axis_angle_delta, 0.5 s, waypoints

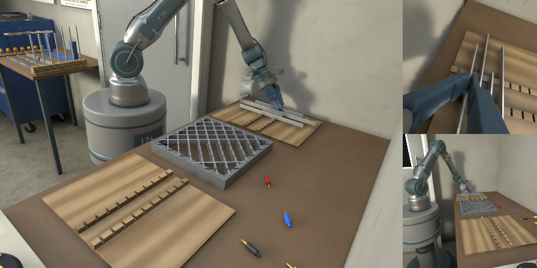R 482 439 854, 64 5 -76, 8 -100 1, 3. Base. Camera 954 -575 1273, -59 66 -47, 72 69 6

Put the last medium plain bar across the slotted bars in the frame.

position: 1.3 -5.7 4.0; rotation: -0.01 0.00 -1.00 15.2; gripper: 0.0
base: 0.0 0.1 0.0
